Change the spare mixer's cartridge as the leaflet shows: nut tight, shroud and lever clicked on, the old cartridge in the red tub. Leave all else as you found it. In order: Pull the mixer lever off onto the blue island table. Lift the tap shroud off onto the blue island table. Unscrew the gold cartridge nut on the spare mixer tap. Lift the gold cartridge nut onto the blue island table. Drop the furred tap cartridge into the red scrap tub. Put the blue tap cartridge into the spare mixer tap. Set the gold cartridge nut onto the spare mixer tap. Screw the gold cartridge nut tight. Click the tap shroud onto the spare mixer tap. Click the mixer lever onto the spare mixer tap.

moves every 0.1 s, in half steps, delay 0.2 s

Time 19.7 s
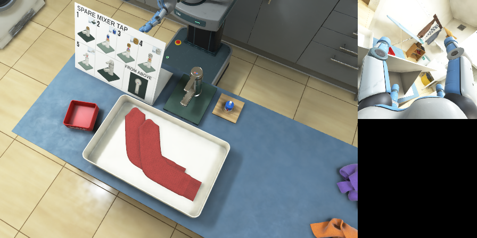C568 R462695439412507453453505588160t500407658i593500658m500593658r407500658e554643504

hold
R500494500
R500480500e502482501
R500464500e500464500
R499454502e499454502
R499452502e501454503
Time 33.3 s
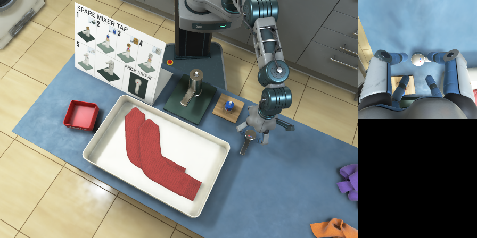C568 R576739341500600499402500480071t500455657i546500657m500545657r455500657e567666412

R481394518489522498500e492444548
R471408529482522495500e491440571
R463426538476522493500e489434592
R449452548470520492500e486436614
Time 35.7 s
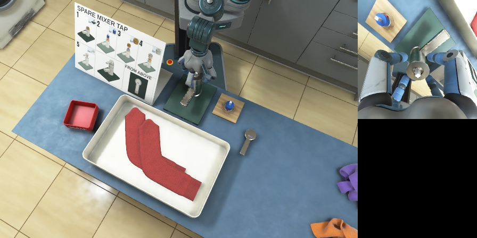C568 R520732392500600500411500546071t500455658i545500657m500545657r455500657e550641452

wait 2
Rt500505500i495500500m500496500r505500500
hold
Rt500505500m500496500r505500500
Rt500505500i496500500m500496500r505500500
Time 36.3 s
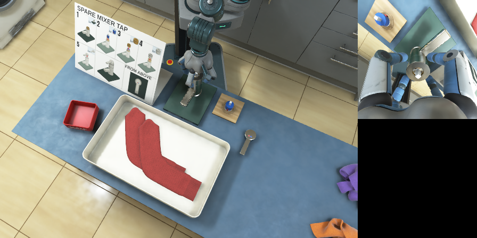C568 R520732392500600500411500546067t500458658i543500657m500544657r457500657e551641452

Rt500505500i496500500m500496500r505500500
Rt500505500i496500500m500496500r505500500
Rt500505500i496500500m500496500r505500500
Rt500500499i501500500m500496500r505500500
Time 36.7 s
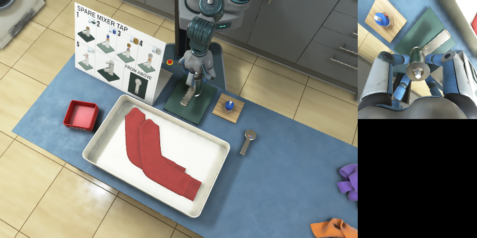C568 R520732392500600500411500546056t500464658i539500657m500539657r463500657e551641452

Ri501500500m500496500r505500500
Rt500499500m500496501r499500500
Rt500512497i483500495m500486496r515500495
Rt500522491i467500486m500471486r531500485
Rt500530486i457500477m500459476r542500475
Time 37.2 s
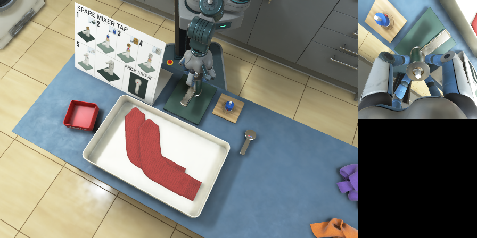C568 R520732392500600500411500546050t500465657i538500657m500534658r467500658e551641452

Rt500528486
R498494499m500461477
R498482499r539500476
R500464500t500527487
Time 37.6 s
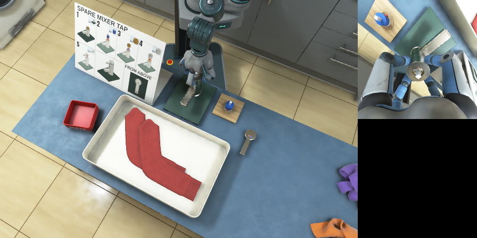C568 R520732392500600500411500546047t500467656i536500657m500533657r469500657e551640452

R500448500
R504436498498502499500
R514434493494502498500
R532444485486502496500
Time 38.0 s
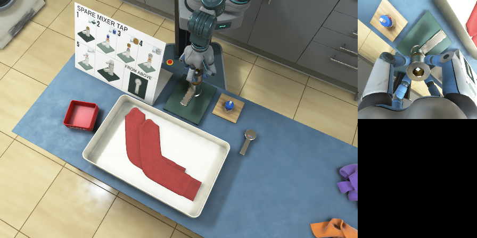C568 R520722392500600499411500547047t500467656i536500657m500533657r469500657e552638454

R553458475477504492500
R568474466471506490500
R580488460467506488500
R588498458466506487500
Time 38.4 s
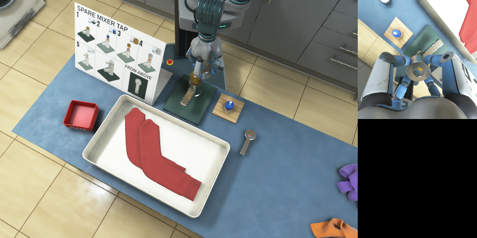C568 R530713386503599484413511548047t500467656i536500657m500533657r469500657e556635461

R592504456466506487500
R596504454468506486500
R598504450475506488500
R598504450484506492500e521512497
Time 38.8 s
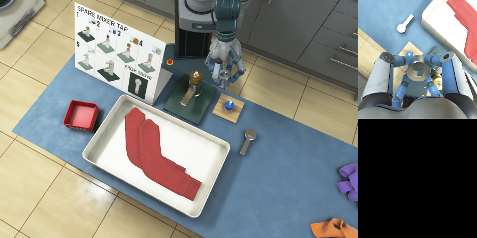C568 R549712376510592462417529547047t500467656i536500657m500533657r469500657e560633467

R599504449492506494500
R599504449499506497500
R599504446509506501500
R596502446519506503500i458501477r539501477
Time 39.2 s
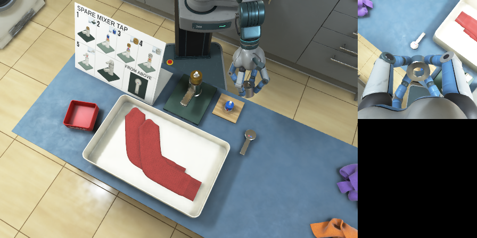C568 R569713365512589456420536549047t500467656i536500657m500533657r469500657e565636463

R595500448528506504500
R591502447532506507500i458501477r539501477
R587506450533506508500i458501477r539501477
R581514455532506507500i458501477r539501477
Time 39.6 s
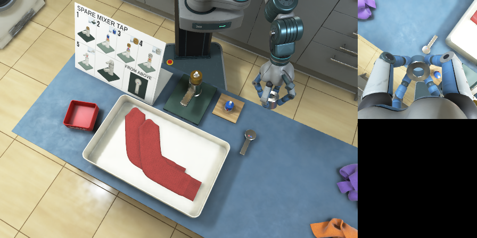C568 R588713354507596473422523558047t500467656i536500657m500533657r469500657e573644443

R571528459529506507500i458501477r539501477
R558550467523506506500i458501477r539501477
R546576475518508505500i458502477r539502477
R530596484512508503500i458502477r539502477
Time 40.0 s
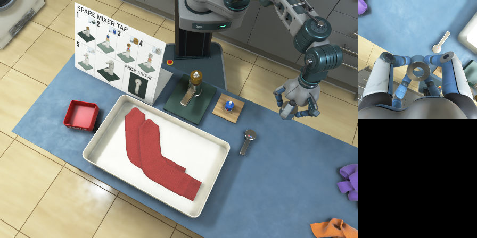C568 R603719346501600494425505565047t500467656i536500657m500533657r469500657e580660419

R516606491506506499500i458502477r539502477
R508606496501506498500i458502477r539502477
R503604499498506499500i458502476r539502477
R501594498498506499500i458502476r539502477e508536498
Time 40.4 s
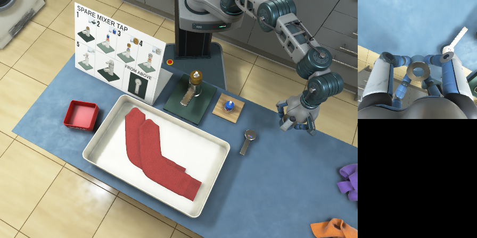C568 R607743345500600500429499570047t500467656i536500657m500533657r469500657e582672412

R498576499498504499500i458502476r539502477
R500554500498502499500i458502476r539502477
R500536500i458502476r539502477
R502522501i458502476r539502477
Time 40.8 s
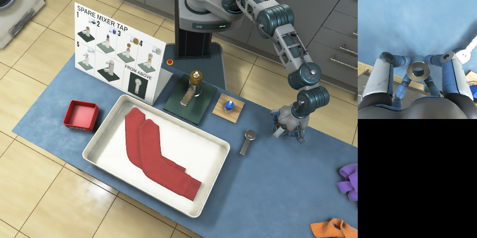C568 R607758344500600500431500572047t500467656i536500657m500533657r469500657e583679411

Ri458502476r539502477
Ri458502476r539502477
Ri458502476r539502477
Ri458502476r539502477
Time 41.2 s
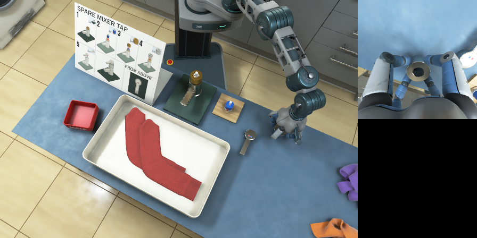C568 R607760344500600500431500572047t500467656i536500657m500533657r469500657e583680411

Rt500521491i467502484m500469484r530502484
Rt500507498i488501496m500489496r511501496
R498498499t500499500i501500500m500501500r499500500
Rt500497500i503500500m500503500r497500500
R498492499t500495500i505500500m500505500r495500500
R500472500500504500500t500491500i508500500m500509500r488500500
R500446500500508500500
R500418500500512500500i502500500m500505500r493500500
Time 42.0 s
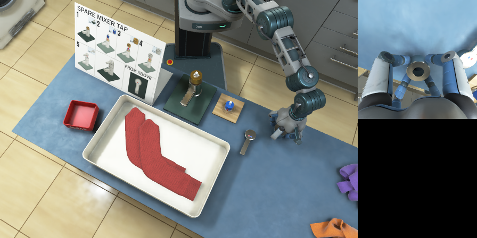C568 R607759344500600500431500572056t500462657i541500657m500538657r465500657e583678411

R499396502500516500500t500499501
R495386504500518500500
R488386507498520499500e490462515
R479392510492520497500e493452532
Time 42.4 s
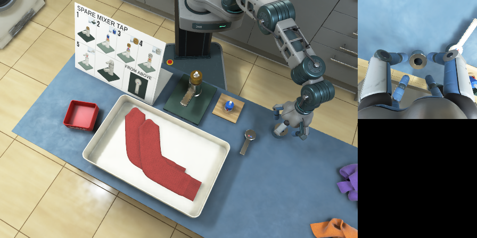C568 R607740344500600499438501579069t500456657i545500657m500544657r456500657e582670413

R471400519489520495500
R456422526483520493500
R444448530478518493500
R434474538475514491500
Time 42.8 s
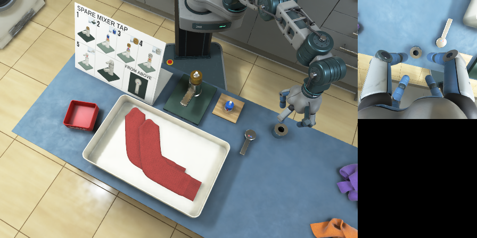C568 R602719347503600492451508587069t500456658i545500657m500544657r456500657e579658423

R426490542471514490500
R412498549468516486500
R404500554470516487500
R397502556475516488500
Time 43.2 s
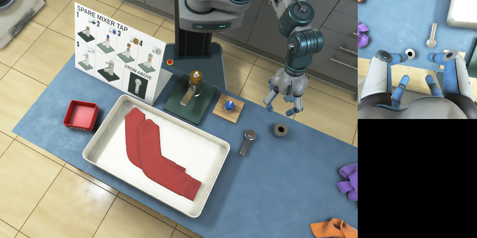C568 R589714354508596472462529588069t500456658i545500657m500544657r456500657e572645447

R394504554482516488500
R395504552492516490500
R395502552501516491500e465488542
R398502552511516495500
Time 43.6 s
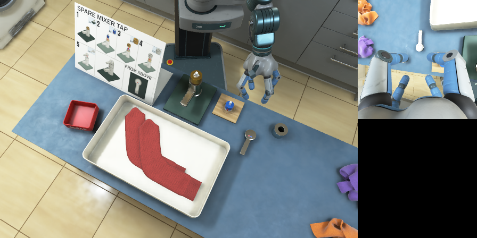C568 R567714366513588455476547585069t500456658i544500657m500544657r456500657e564637465

R398500552520516499500
R402502545529516503500
R407504541535516505500
R413502540539514507500
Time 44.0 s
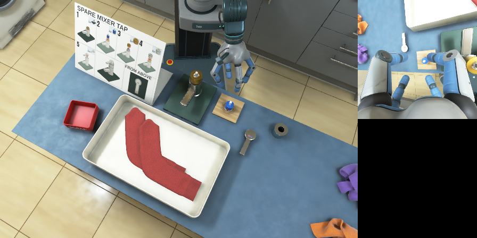C568 R546714377510591461487540591069t500456658i544500657m500544657r456500657e558635468

R416502540539514507500
R423508535536514507500
R433516532532514507500
R451530523524514507500e486522464
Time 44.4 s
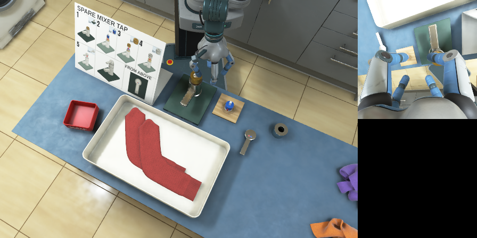C568 R528715387504599485496516599069t500456658i544500657m500544657r456500657e554637460

R471542512517512504500e488524471
R488556507508510503500
R497564501503510502500
R500558500
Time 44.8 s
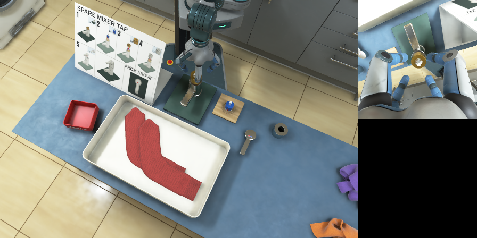C568 R519722392501600499505501600069t500456658i544500657m500544657r456500657e551641454

R501542498
R500522500
hold
hold
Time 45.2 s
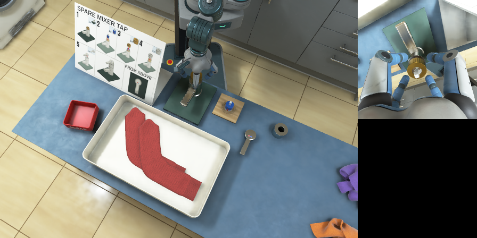C568 R519733392500600500509500600069t500456658i544500657m500544657r456500657e550643452

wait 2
R500500500500498500500t500506500i495500500m500495500r504500500
R500500500500496500500
R501500498500494500500t500506500m500495500r504500500
R503500499500494500500t500506500i495500500m500495500r504500500
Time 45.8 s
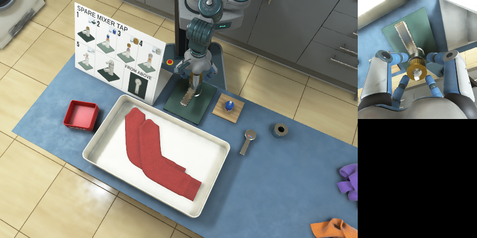C568 R519733392500600500508500600064t500459658i542500657m500542657r457500657e550643452

R502500501500494500500t500506500m500495500r504500500
R500500500500494500500t500506500i496500500m500495500r504500500
R498500499500492500500t500506499i496500500m500495500r504500500
R500500500500488500500t500501499i496500500m500495500r504500500
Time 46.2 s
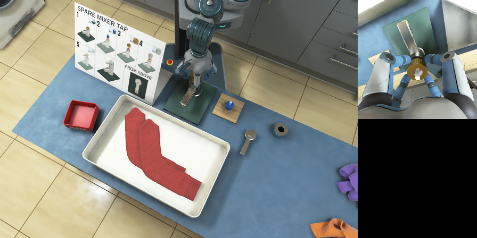C568 R519733392500600500503500600050t500467658i537500657m500536657r462500657e550643452

R499500502500478500500i496500500m500495500r504500500
R499500502500464500500t500499500i496500500m500501500r504500500
R500500500500442500500i496500500m500501500r504500500
R500500500500422500500i496500500r499500500e499508504
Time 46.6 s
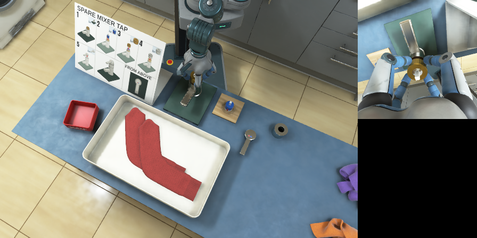C568 R519733392500600500490500600045t500468657i533500657m500532658r466500657e550643452

R500500500500404500500t500505498i493500497m500491497r508500497
R500498500500392500500t500516493i477500489m500474489r524500489
R500498500500386500500t500526488i463500479m500462479r538500480
R500498500500384500500t500527486i460500475m500460476r540500476
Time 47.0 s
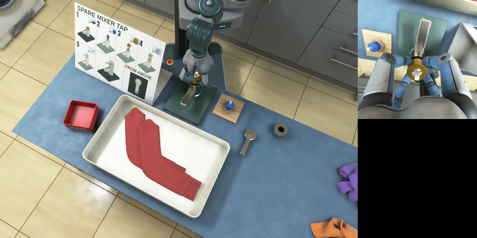C568 R519733392500600500428500570042t500469657i530500657m500530657r468500657e550644452

R500498500500384500500e499506502
R500498500500386500500i461500476r539500477
R499498502500386500500
R499498502500386500500e498506503
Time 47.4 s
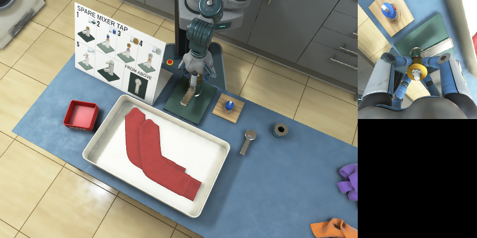C568 R519733391500600500400500493040t500470656i529500657m500530657r469500657e550644453

R499498502500386500500
R499498502500386500500
R499498502500386500500
R497498501500384500500e496508499
